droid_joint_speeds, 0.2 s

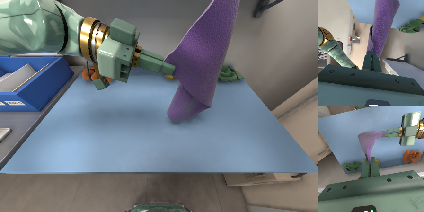R joints 158 17 -89 67 -118 155 -9, 488 -95 1198, 7 4 -100, -6 100 4, 3. L joints 129 47 -92 124 146 -30 151, 449 -20 1046, -1 -94 -34, 100 -3 7, 3. Torso joints 142. Base. Head 0 50. Camera 241 0 1166, 64 0 -77, 0 -100 0

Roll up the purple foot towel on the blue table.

[-0.10, 0.10, 0.25, 0.19, -0.13, -0.05, 0.71, 0.99, 0.20, 0.07, 0.05, -0.13, 0.21, -0.56, 0.09, 1.00, 0.000, 0.000, 0.000, 0.00, 0.00, 0.00]
